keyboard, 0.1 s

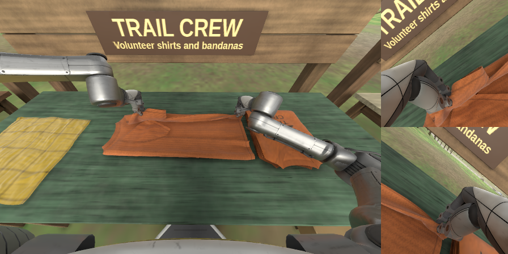R 252 461 507, 0 98 20, 1 -20 98, 0, tips 17 42 135, 26 54 136, 3 53 135, -11 51 132. L -233 401 457, 0 99 13, 0 13 -99, 0, tips 17 -41 135, 26 -55 136, 9 -55 136, -11 -52 132. Base. Head 0 48. Camera 1321, 0 75 67, 100 0 0

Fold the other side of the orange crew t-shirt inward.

R> f2 s2 i1 L> f6 s6
